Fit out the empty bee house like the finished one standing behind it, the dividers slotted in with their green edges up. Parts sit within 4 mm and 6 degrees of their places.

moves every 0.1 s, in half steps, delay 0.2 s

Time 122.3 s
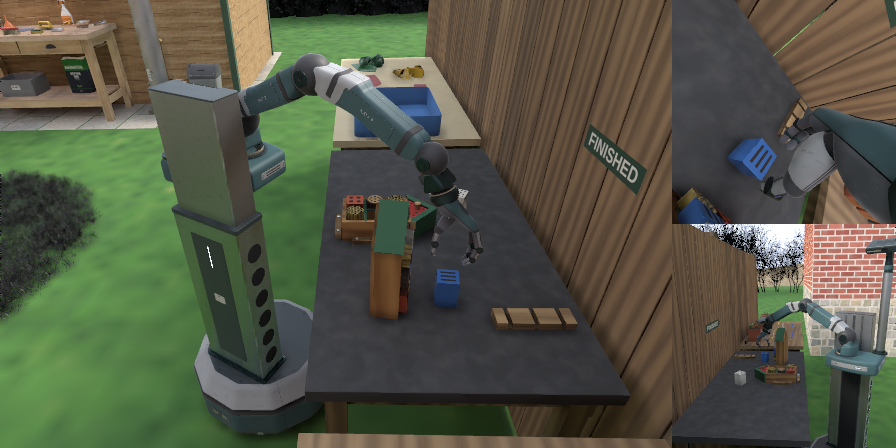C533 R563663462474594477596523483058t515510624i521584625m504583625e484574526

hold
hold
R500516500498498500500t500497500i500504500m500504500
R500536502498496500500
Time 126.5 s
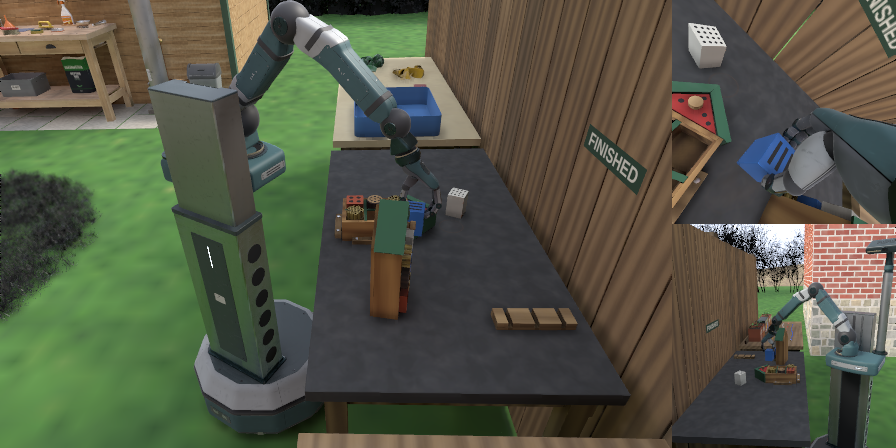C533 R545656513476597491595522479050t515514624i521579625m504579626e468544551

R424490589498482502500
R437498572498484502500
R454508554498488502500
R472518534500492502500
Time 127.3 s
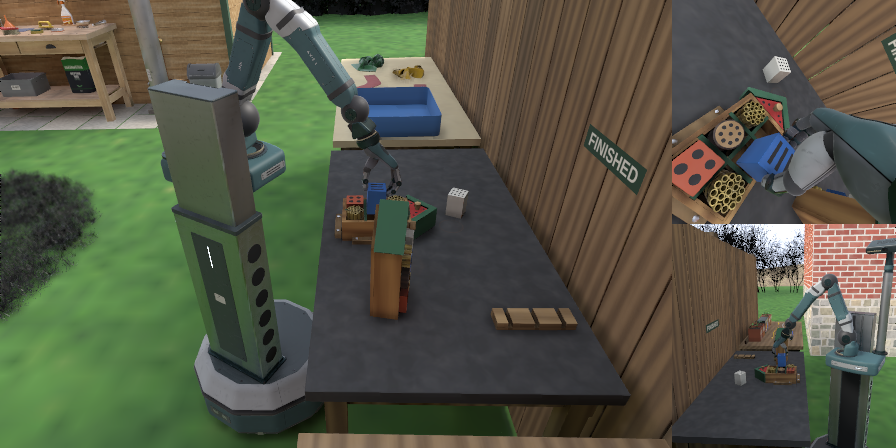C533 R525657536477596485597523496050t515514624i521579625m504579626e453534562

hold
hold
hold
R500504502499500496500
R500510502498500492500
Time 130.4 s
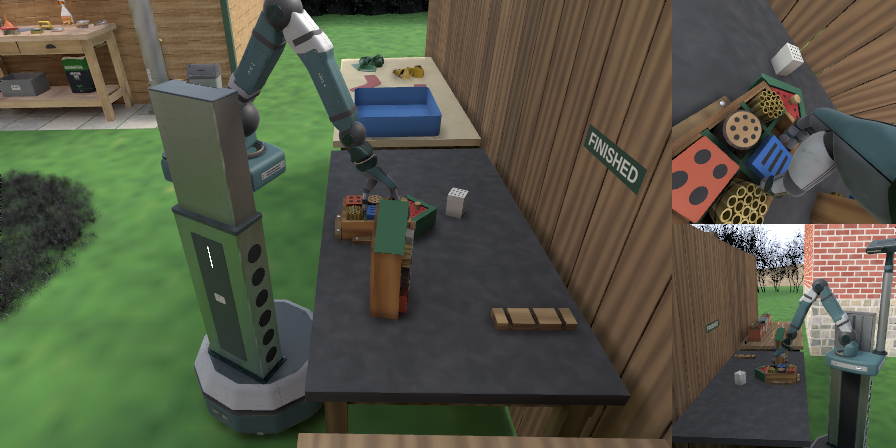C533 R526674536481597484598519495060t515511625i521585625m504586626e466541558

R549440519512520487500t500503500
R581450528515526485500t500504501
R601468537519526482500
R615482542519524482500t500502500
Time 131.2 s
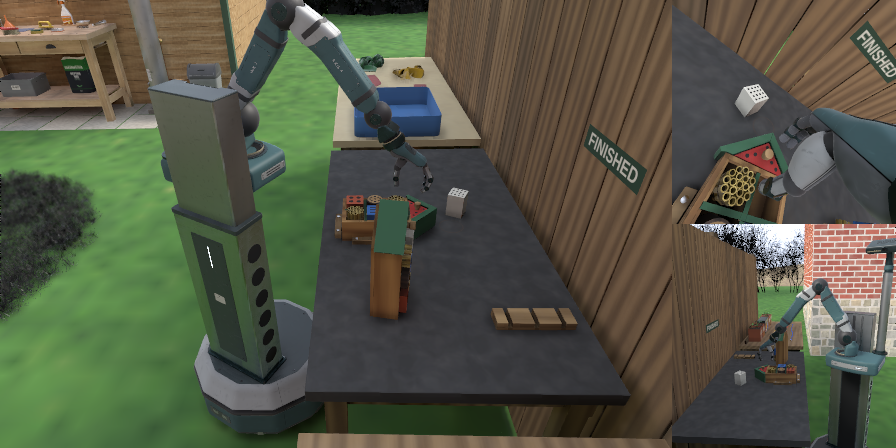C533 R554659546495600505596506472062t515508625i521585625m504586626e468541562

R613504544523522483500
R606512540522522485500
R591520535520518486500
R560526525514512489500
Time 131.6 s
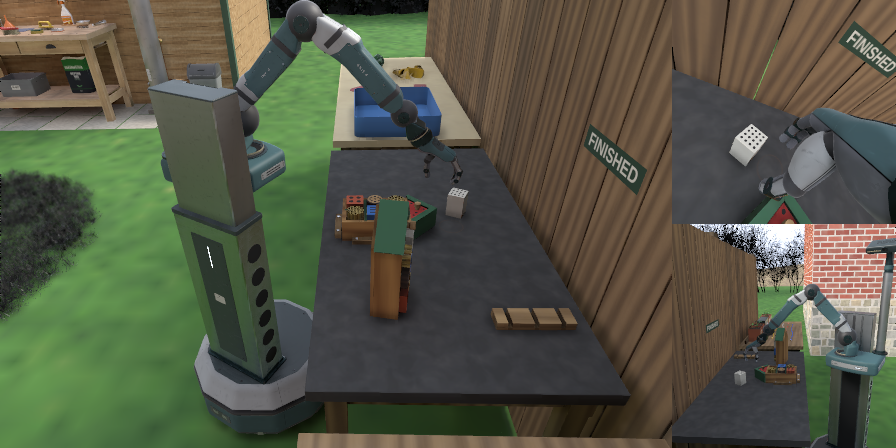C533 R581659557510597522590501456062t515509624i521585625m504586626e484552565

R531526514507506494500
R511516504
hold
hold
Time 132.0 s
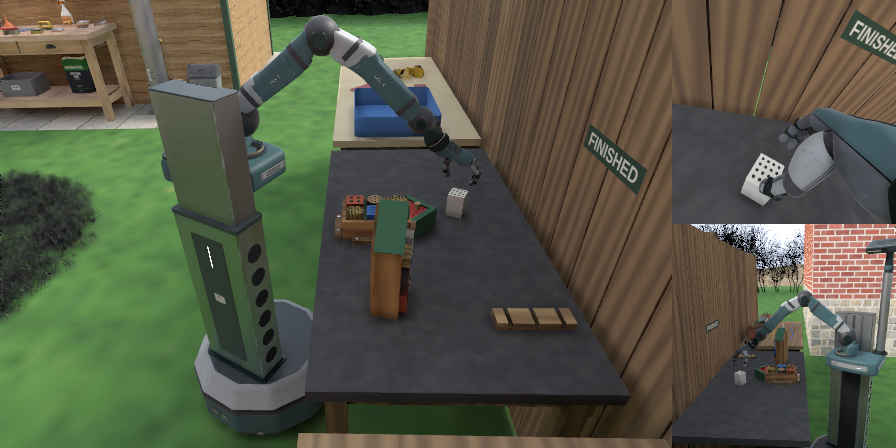C533 R593663561516594529586501449062t515509624i521585625m504586626e490559565

hold
R498518500t500499500i500501500
R496538503498498500500
R498556502
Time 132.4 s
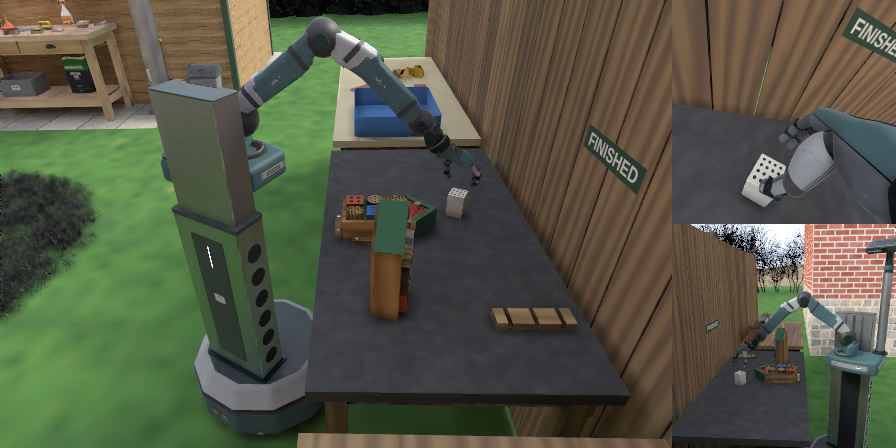C533 R593664561517594529586500449062t515509624i521585625m504586626e490559565

R500560500
R500546500
R500526500
R498510500
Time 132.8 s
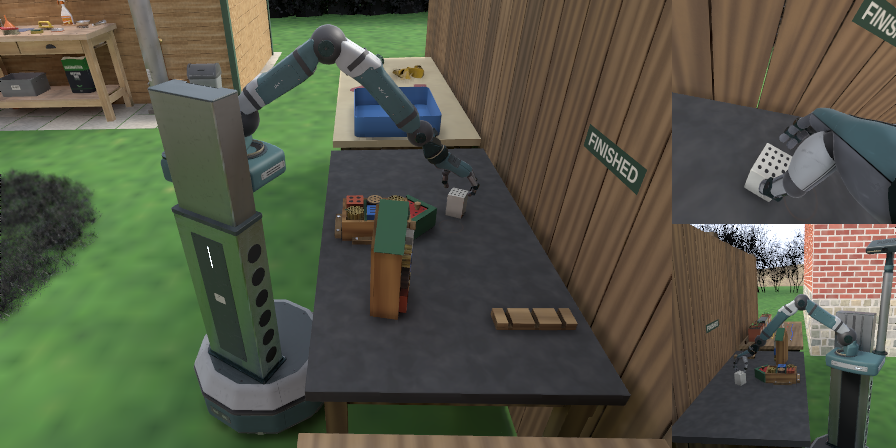C533 R592674561516595528587500450063t515508624i521586625m504586626e494564565

hold
hold
hold
Rt500505500i500495500m500495500
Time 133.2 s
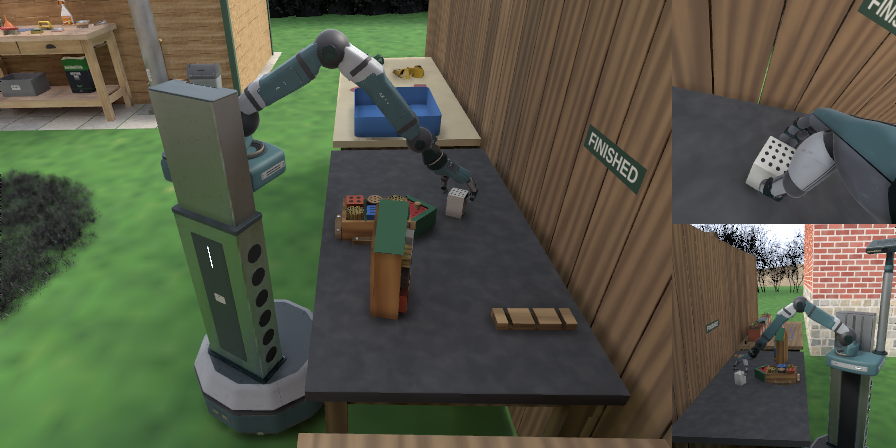C533 R592677562516594528587500450063t515508624i521586625m504586626e495566565

hold
Rt500505500i500495500m500495500
Rt500504500i500495500m500494500
Rt500504500i500495500
R500500500t500504500i500495500m500499500
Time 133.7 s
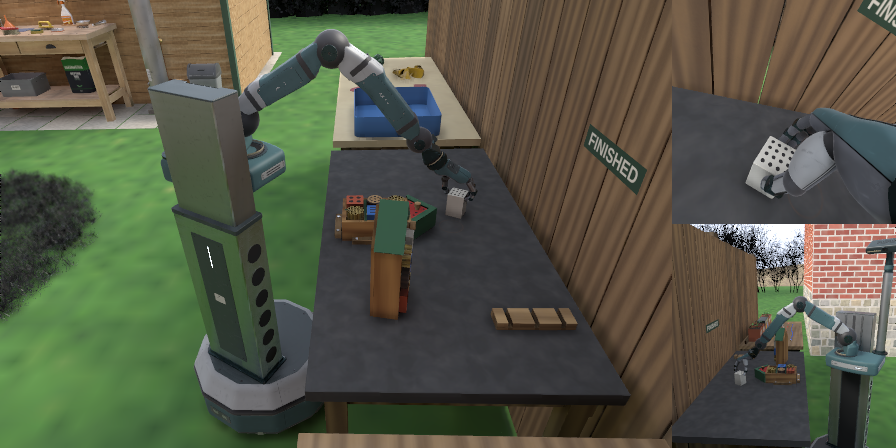C533 R592677561516594528587500450053t515513624i521581625m504581626e495566565

Rt500502500i500499500m500499499
Rt500506500i500498500m500498499
Rt500508499i500496499m500496499
hold
R502500500495494503500t500508499i500494499m501495499
R504500501485480507500
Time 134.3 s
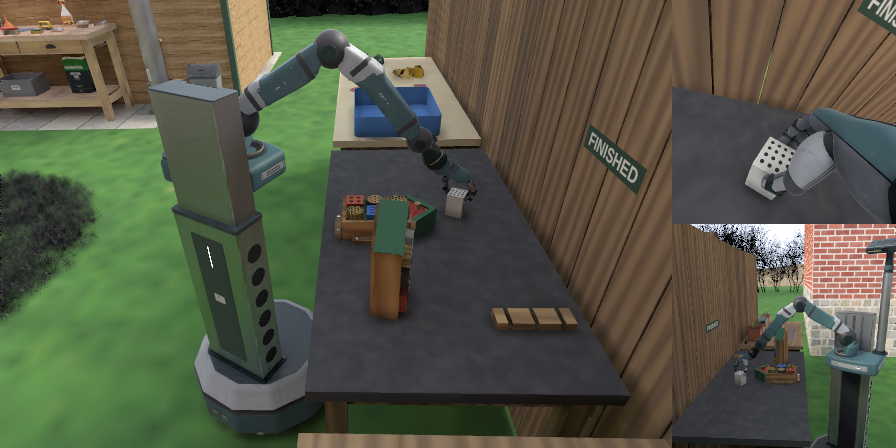C533 R592677561516594528587500450049t515514624i521578625m504578625e495566565

R505498503474464511500
R505498505464452511500
R506498507459444510500
R504498507458442506500
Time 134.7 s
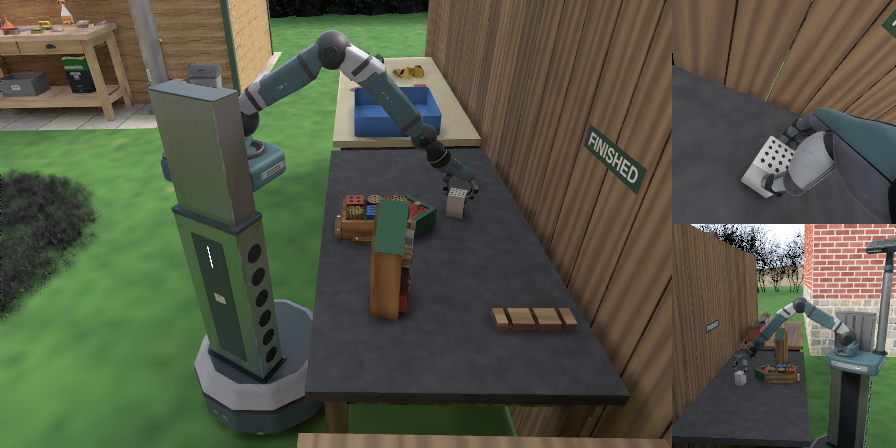C533 R593677561506598517594500467049t516514624i521578625m504578625e496567565

R500500508460442502500
R498500509459442498500
R497500507462450495500
R497500505470462494500
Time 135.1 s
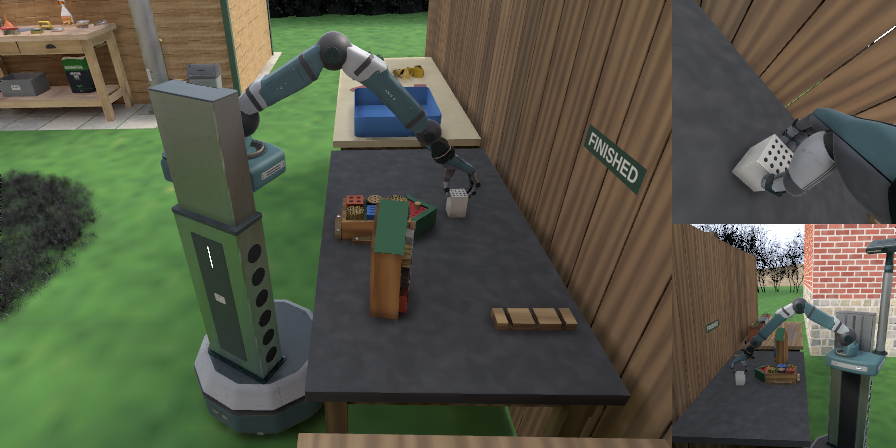C533 R593677562502599484599500513049t516514624i521578625m505578625e497568567

R496490503483476495500
R496474501
R484448493500502500500
R466422482502506500500
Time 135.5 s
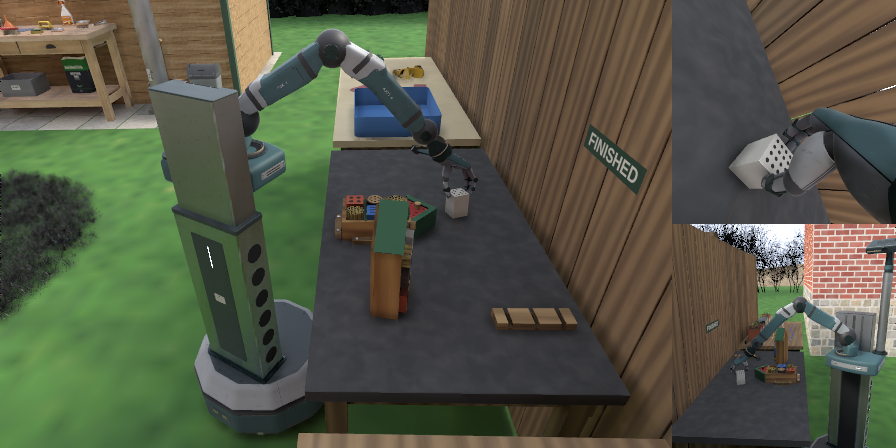C533 R593676562510595471595500532049t516514624i521578625m505578625e496566568

R447410472504510499500
R433416463504512501500t501508499m499497500
R422432457505514503500
R410448451505516503500
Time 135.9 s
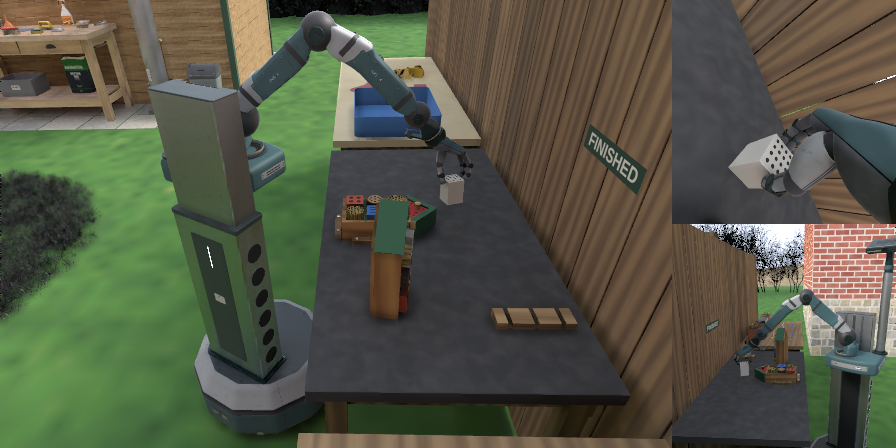C533 R584660558509596472596499527049t516514624i521578625m505578625e487555568

R403464444505520503500
R401476443505520503500
R401488443505522503500
R403496444504522501500
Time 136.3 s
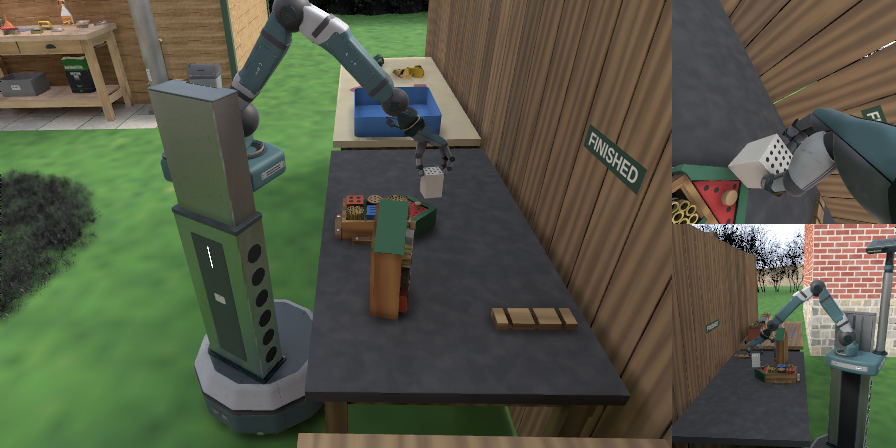C533 R565650548504597475599499515049t516514624i521578625m504578626e471543565

R414502450504520501500
R432510459504518501500
R455518470502512502500
R474522481502508502500
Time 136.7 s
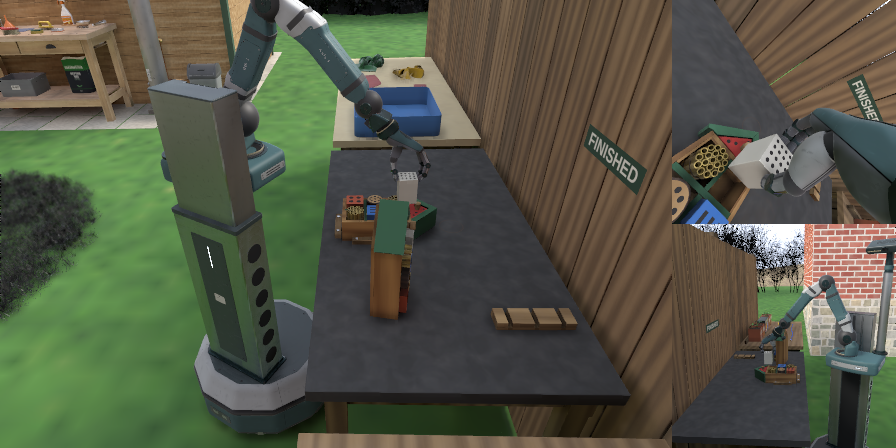C533 R546650539501597478600499501049t516514624i521578625m504577626e458536564

R485520489t499509499i500495500
R495514495
R498508498
hold
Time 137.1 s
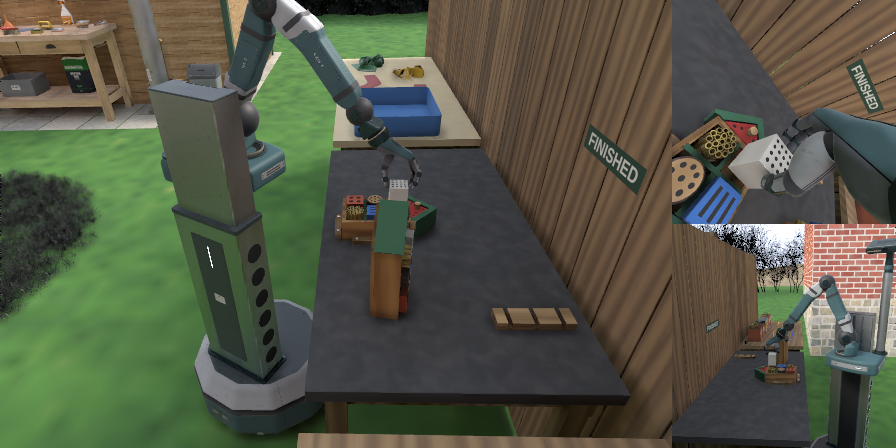C533 R541654535499598479600500496049t516514624i521578625m504578626e457536562

hold
hold
R503504504496496499500
R503508505494492499500
R501514504496494499500
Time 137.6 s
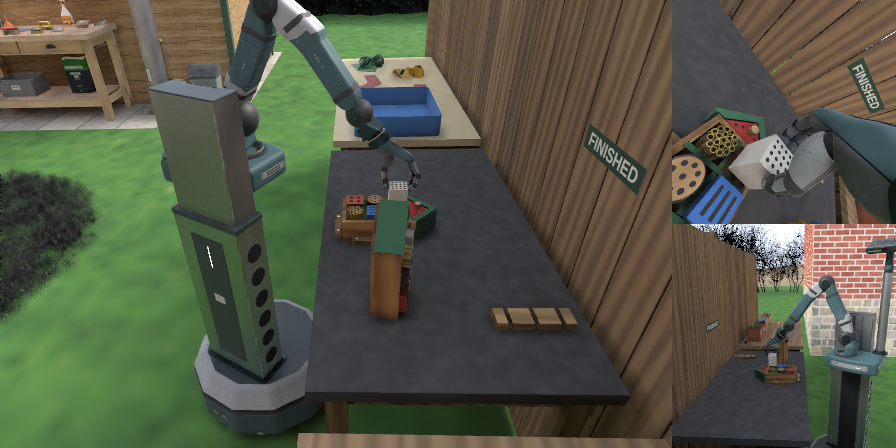C533 R541655535499598479600500496049t515514624i522578626m504578626e458536562

R500520502
R500524500
R500526500
R500530498
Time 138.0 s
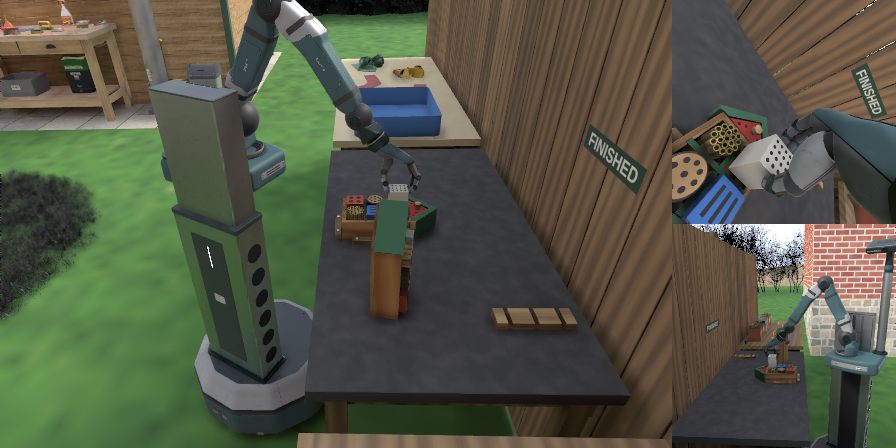C533 R541658536501597476600499500049t515514624i522578626m504578626e460537562

R499534496
R500542498
R500548500
R500538500
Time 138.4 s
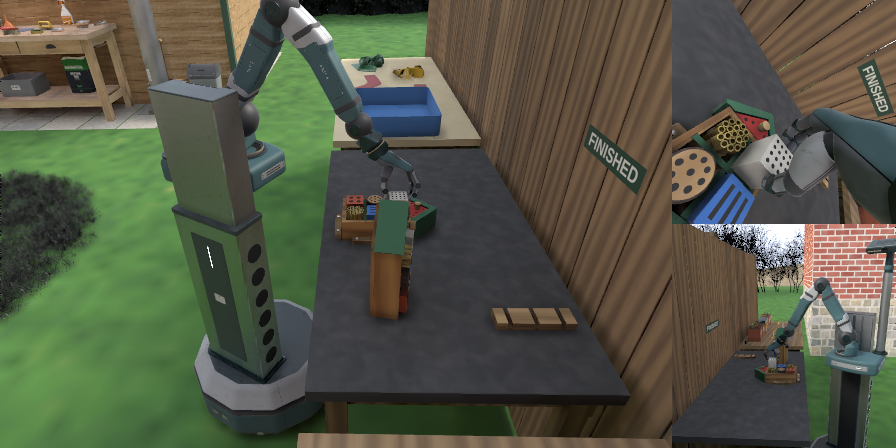C533 R541664536501597476600499499049t515514624i522578626m504578626e465540560

R500524500
hold
hold
R500500500
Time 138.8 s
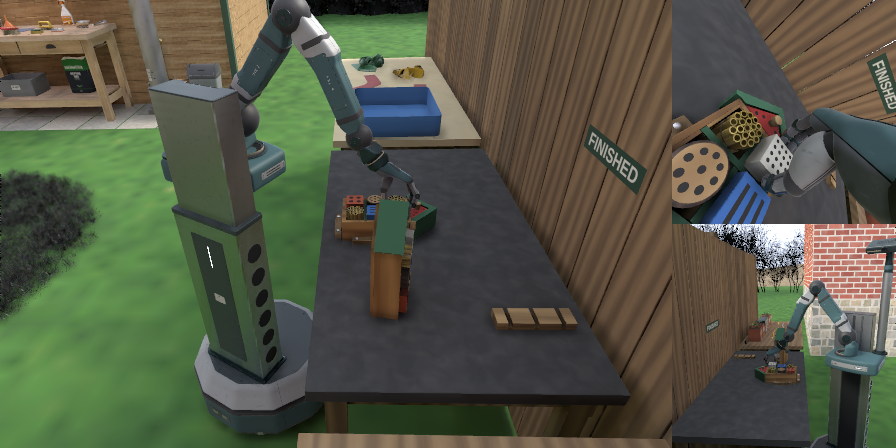C533 R541672535501597476600499499049t515514624i522578626m504578626e471544558

hold
Rt501506499i499496499m500497499
Rt500502500i500499500m500499500
Rt500499500i500501500m500501500
Rt500497500i500503500m500504500
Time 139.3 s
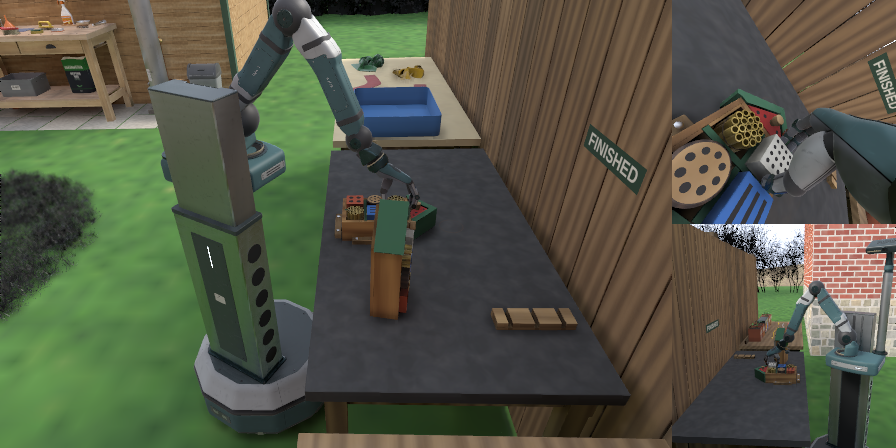C533 R541673536501597476600499499049t515513624i521578625m504578626e471544558

Rt500495500i500505500m500505500
Rt500495500i500506500m500506500
Ri500504500
Rt499495500m500502500
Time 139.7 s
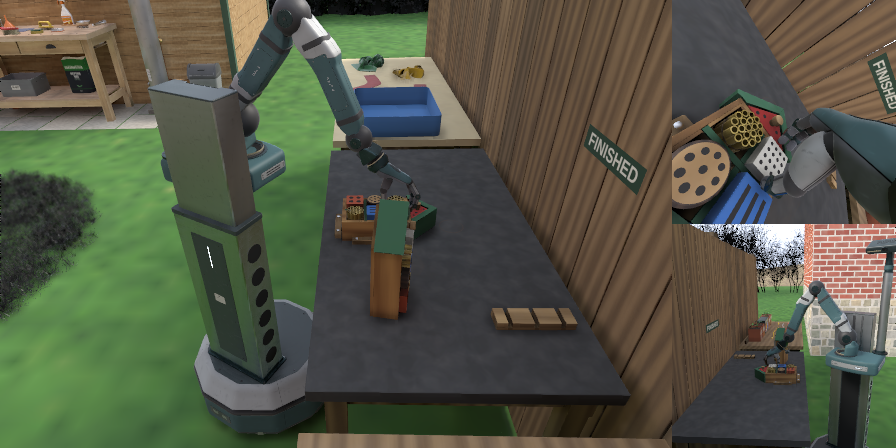C533 R541672535501597476600499499055t516512624i521582625m504582626e471544558

R498498500t499495500
R498486500t499494500
R496468501
R488436502t500497500
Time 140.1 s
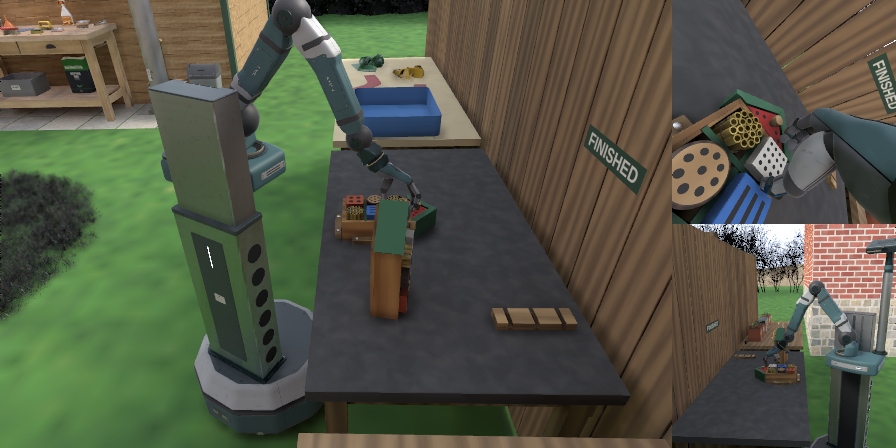C533 R541672535501597476600499499059t515510624i521585625m504585626e471544558

R479412506t500502500
R460410512
R446422517t500503500
R452446514
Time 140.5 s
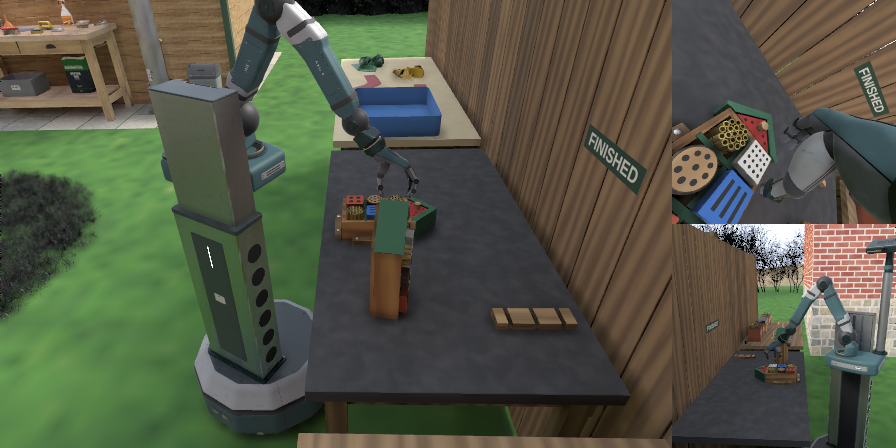C533 R538658537501597476600499499063t515507624i521585625m504585626e461537561

R469468508
R486486503
hold
hold
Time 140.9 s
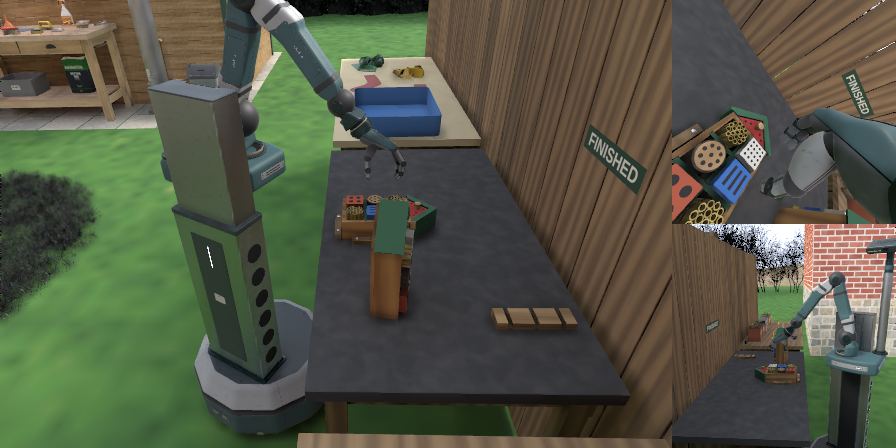C533 R529648539501597476600499499061t515509624i521585625m504585626e444531567

hold
hold
hold
hold
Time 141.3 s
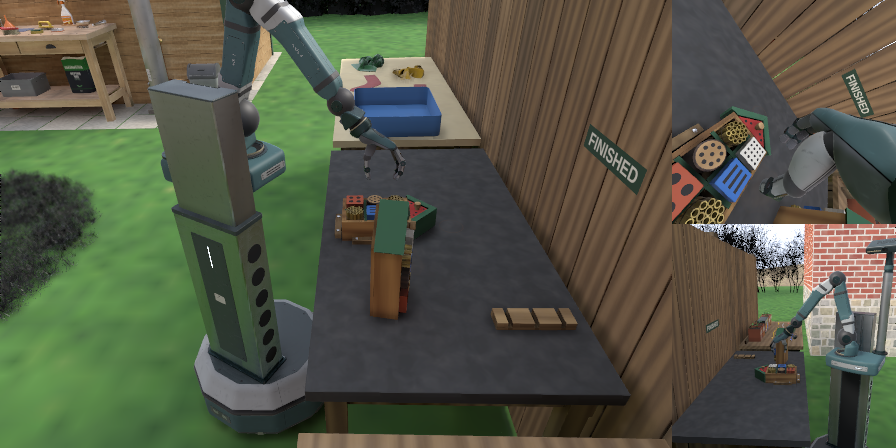C533 R529647539501597476600499499061t515509624i521585625m504585626e443531567

hold
hold
hold
hold
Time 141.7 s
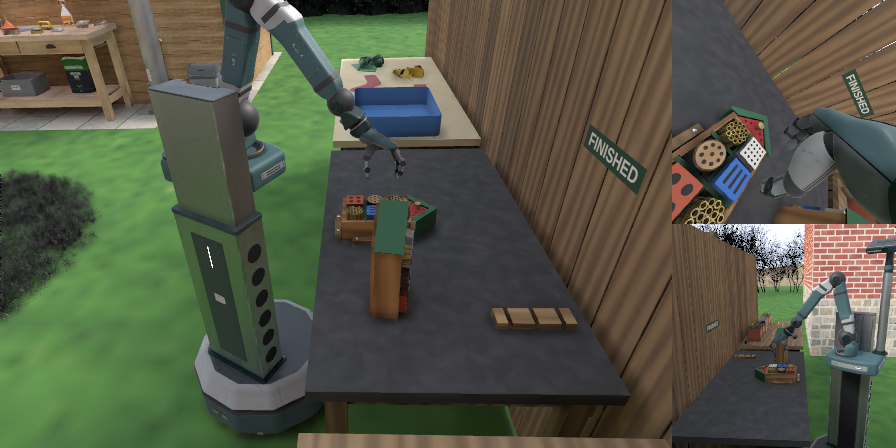C533 R529647539501597476600499499061t515509624i521585625m504585626e443531567

done
